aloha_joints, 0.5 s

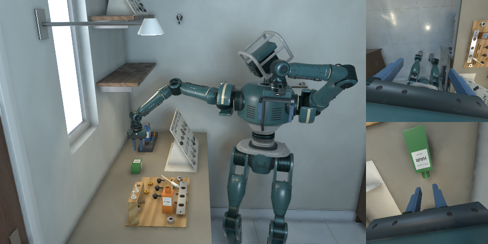R joints 54 106 -92 72 -68 61 -57, 171 -719 906, -4 0 -100, 29 -96 -1, 27. L joints 134 22 -103 88 -50 97 -116, 412 68 1261, 0 0 -100, 0 -100 0, 110. Torso joints 445. Base. Camera 1693 107 1683, -89 -31 -34, -33 94 -1
[2.332, 0.384, -1.790, 1.534, -0.877, 1.688, -2.027, 1.00, 0.938, 1.859, -1.604, 1.255, -1.191, 1.060, -0.995, 0.25, 0.445, 0.000, 0.000, 0.000]

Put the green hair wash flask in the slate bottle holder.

[2.334, 0.384, -1.789, 1.530, -0.875, 1.692, -2.029, 1.00, 1.380, 1.897, -2.141, 1.111, -0.474, 0.884, -1.648, 0.64, 0.443, 0.000, 0.000, 0.000]
